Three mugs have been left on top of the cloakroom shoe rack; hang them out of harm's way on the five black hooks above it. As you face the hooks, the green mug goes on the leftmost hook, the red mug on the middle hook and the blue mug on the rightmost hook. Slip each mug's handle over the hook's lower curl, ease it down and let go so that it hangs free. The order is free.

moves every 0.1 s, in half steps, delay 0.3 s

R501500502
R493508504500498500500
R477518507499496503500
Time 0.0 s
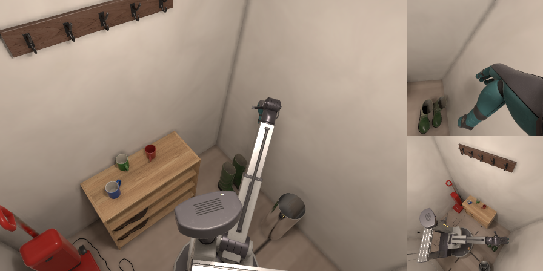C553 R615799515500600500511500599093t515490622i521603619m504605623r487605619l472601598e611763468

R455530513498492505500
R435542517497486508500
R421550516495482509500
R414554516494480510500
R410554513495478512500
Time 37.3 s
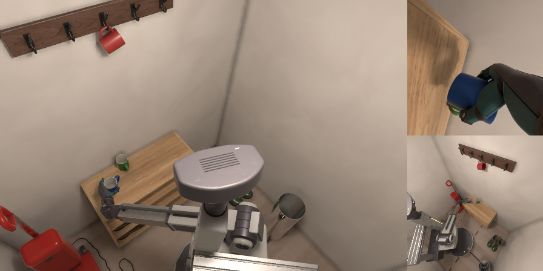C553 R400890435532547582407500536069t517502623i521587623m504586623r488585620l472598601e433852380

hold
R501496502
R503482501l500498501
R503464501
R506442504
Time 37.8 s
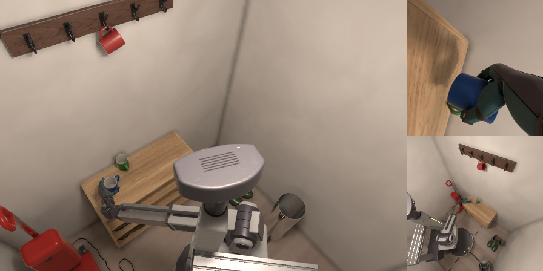C553 R400890436532547582407500536069t516502623i521587623m504586623r488585620l472596601e433852380

R509424509502500499500
R516408514505500496500
R523400520506498495500
R529396523505498493500
R533398526506500490500
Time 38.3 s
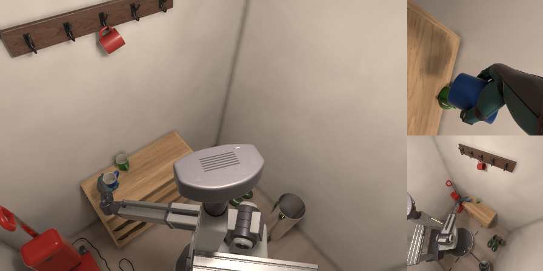C553 R401873437533545583407501536069t516502623i521587623m504586623r488585620l472595602e435837381

R536400529508500489500
R540402532507498488500
R542406535507498488500
R544408536507498488500
R547408537508498485500
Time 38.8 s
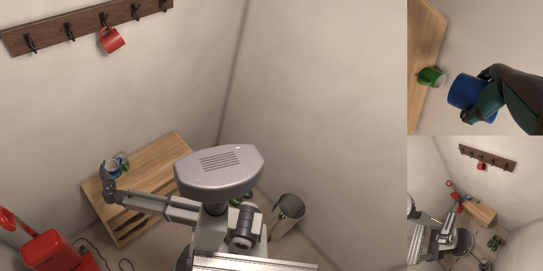C553 R410845445535537586406507535069t516502623i521587623m504586623r488585620l472595602e443815386

R547406537510498484500t497542491l501499501
R548410539508500485500
R551410540510500484500
R551412540509498482500
R551412540509498482500
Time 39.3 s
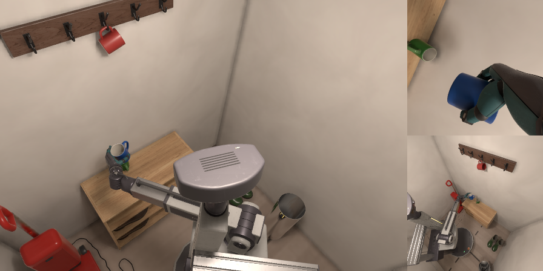C553 R421822454537527589407517533069t516502623i521587623m504586623r488585620l472595602e452799391

R552412541509498482500
R552412541511498481500
R552414541511500481500
R552414541509500482500
R552412543511498481500
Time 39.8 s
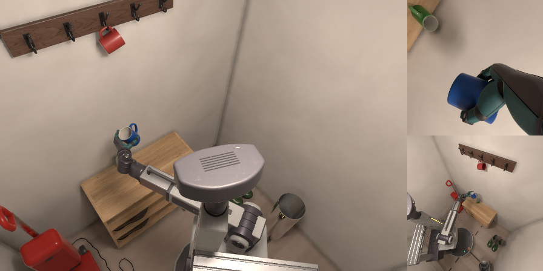C553 R435797465538514591410529533069t515502623i521587623m504586623r488585620l472595602e462781399

R552414543512498483500
R550414542512500483500
R550414542511500481500
R550414542511500481500
R552414543511500481500
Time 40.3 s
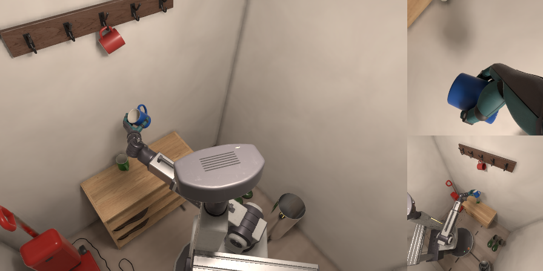C553 R450771477538497593417542535069t515502623i521587623m504586623r488585620l472595602e474761408

R552412543511500481500
R550412542511500481500
R550412542511500481500
R551412544511502481500
R551412544512502483500
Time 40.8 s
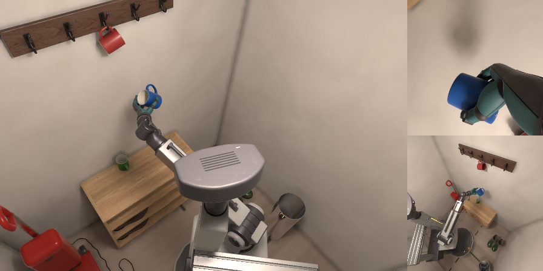C553 R463746489535482592425553539069t515502623i521587623m504586623r488585620l472595602e484745417

R548412543510500484500
R548412543510502484500
R549410545510502484500
R546410544510502484500
R544410543510502484500
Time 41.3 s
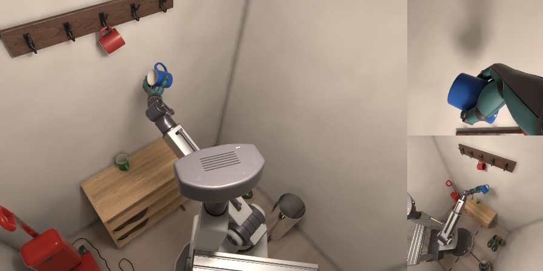C553 R476721501531468589435561545069t515502623i521587623m504586623r488585620l472595602e493728427

R542410544508502485500
R543408546509502487500
R537408544507502488500
R530408543507504488500
R522416540506502490500
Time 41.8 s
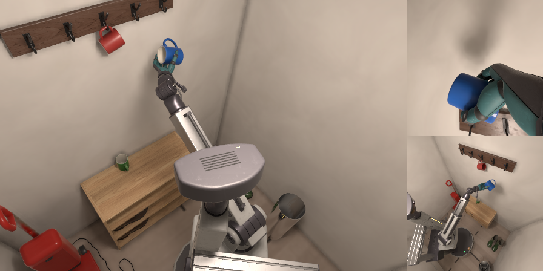C553 R487696513527456586445566551069t515502623i521587623m504586623r488586620l472595602e500710438

R512428534505500493500
R506442526505500496500t499541491l502499500
R498460519503500496500
R498480510
R502492504
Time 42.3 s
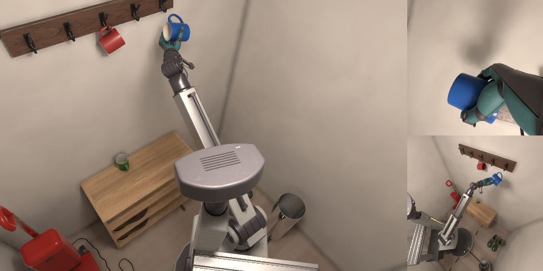C553 R492674522524450583451568555069t515502623i521587623m504586623r488586620l472595602e502693448

hold
hold
R504498503
hold
Rl500499500
R505500502
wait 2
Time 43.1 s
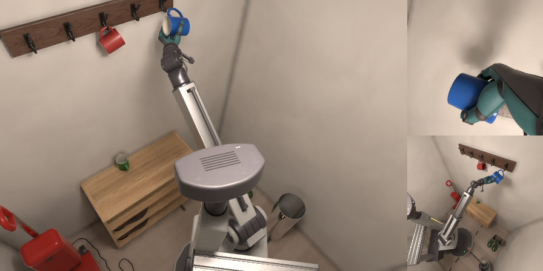C553 R491672524524449583452568555069t515502623i521587623m504586623r488586620l473595602e502691449

R504498503
hold
R499498507
R493496517
R486494527
R481496534498498501500
R480500532
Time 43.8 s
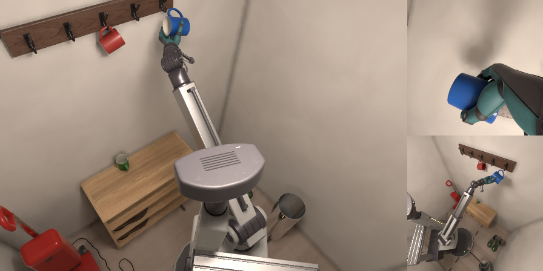C553 R490672525524449583452568555069t515502623i521587623m504586623r488586620l472595602e501690451

R484502526
R488504521t500541491
R489506519
R492508515
R494510514
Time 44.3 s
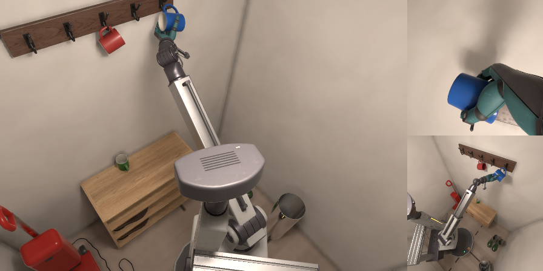C553 R485672532523450583451568554069t515502623i521587623m504586623r488586620l472595602e497690457

R495512512501500502500
R496512511
R496512511504500503500
R496514511507500505500
R496518511508498507500
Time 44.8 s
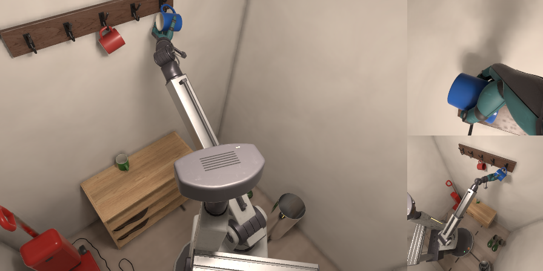C553 R482676536524450583451568555069t515502623i521587622m504586623r488586620l472595602e493693461

R495520512511500508500
R496516511512500510500
R495512509511500508500
R498508505506500504500
hold
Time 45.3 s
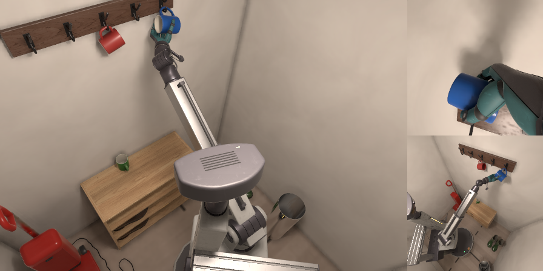C553 R480680538527445579447560560069t516503623i521587622m504586623r488586620l472595602e491701464

hold
hold
Rt499523498i500486500m500493499r500497500l500499500
Rt500502500i500499500m500499500r500499500l500499500
Rt500499500i500501500m500501500r500501500l500501500
R504500503
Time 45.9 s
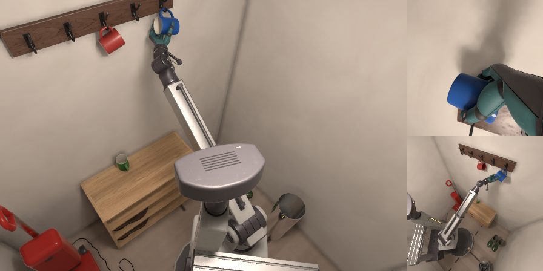C553 R479682539529443577445556562069t516502623i521587622m504586623r488585620l472595602e491704464

Rt498500500i500501500m500501500r500502500
Rt499500500m500501500r500502500l500502499
Rt499496500i500503500m500505500r500505500l500503498
Rt499495499i500508498m500508500r500508500l500505497
Ri500509498m500509500r500510500
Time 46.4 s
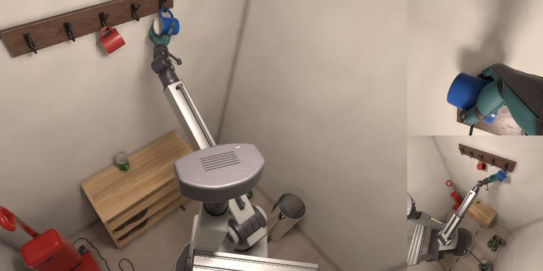C553 R479682539528443577445556562074t517500623i521591622m504588623r488587620l472596601e491704464

Rt499499499
R502504499t499497500i500506498m500507500r500507500
R502512495t500494500i500507497m500508500r500505500
R499522489t500495500i500507497r500507500
R497530486i500503499
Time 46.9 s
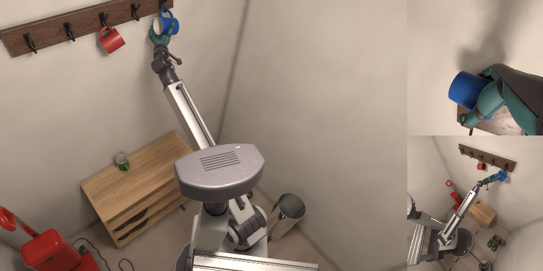C553 R479682539528443577445556562089t515496622i521601620m504597623r487598620l472601599e491704464

R497536484i500498501
R497542479i500496502
R502546468
R512546456
R517540454
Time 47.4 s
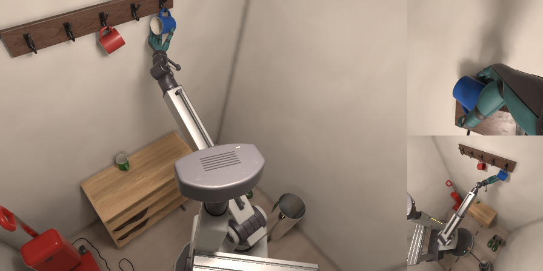C553 R478690535528443577445556562093t515490622i521606618m504605623r487606620l472601599e490712460

R517528463
R514516478
hold
R503500501
hold
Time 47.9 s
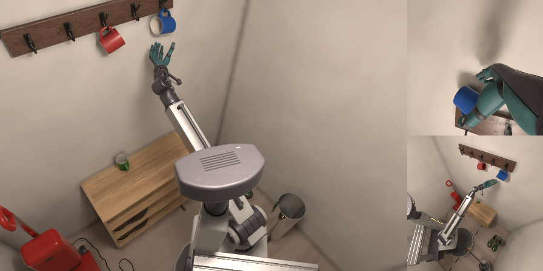C553 R480700524528443577445556562093t515490622i521604619m504605623r487606620l472601599e493721450

hold
R504504503
R504516503e498516501
R504532503e500532500
R504544503e498544501
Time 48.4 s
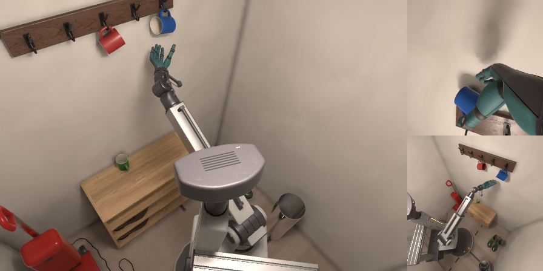C553 R480701523528443577445556562093t515490622i521604619m504605623r487606620l472601599e493722449

R504544503e497544499
R503540501e498542501
R503538501e500538500
R504526503e498528501
hold
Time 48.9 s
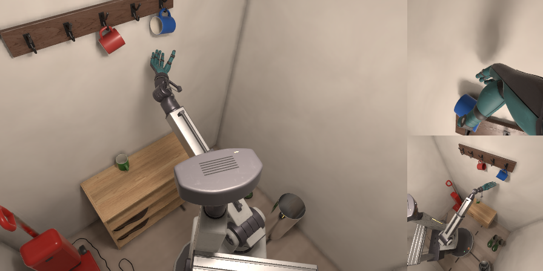C553 R480711523528443577445556562093t515490622i521604619m504605623r487606620l472601599e493732449

hold
hold
hold
hold
R507516492497498504500
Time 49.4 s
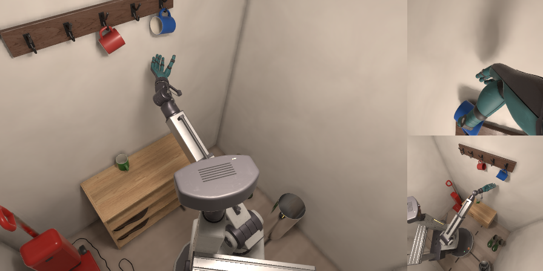C553 R480715523528443577445556562093t515490622i521604619m504605623r487606620l472601599e493736449

R514536482494498505500
R517560471489496505500
R515578463486492507500
R511590459481490512500
R505596460479490512500
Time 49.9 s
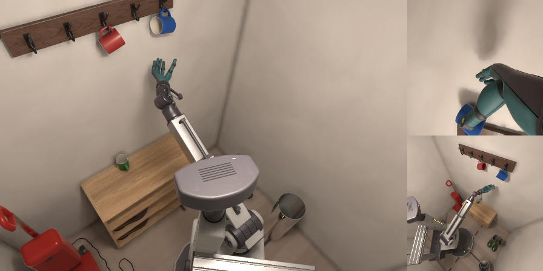C553 R482723519528447580442557558093t515490622i521604619m504605623r487606620l472601599e496741444

R495596462479490512500
R489596463477490511500
R483598466474490511500
R478594469474488511500
R472594471474488511500
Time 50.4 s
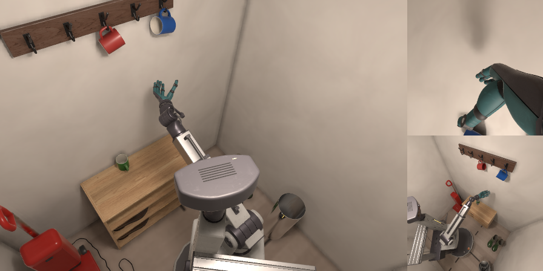C553 R482750508525466591431560541093t515490622i521604619m504605623r487606620l472601599e502756433

R469594473474490511500
R464594477474490511500
R461592479473490509500
R458590478471490510500
R455590480471490510500
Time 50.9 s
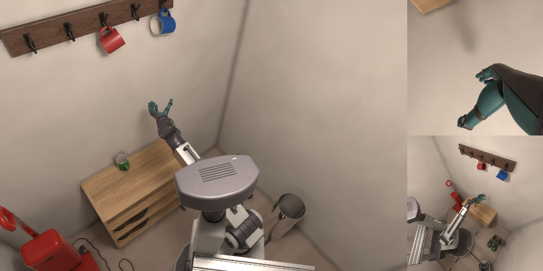C553 R473778500517490598422560520093t515490622i521604619m504605623r487606620l472601599e500769427

R453588481470490511500
R451588482470490511500
R448586481470490511500
R445584483468492511500
R443582484469492513500
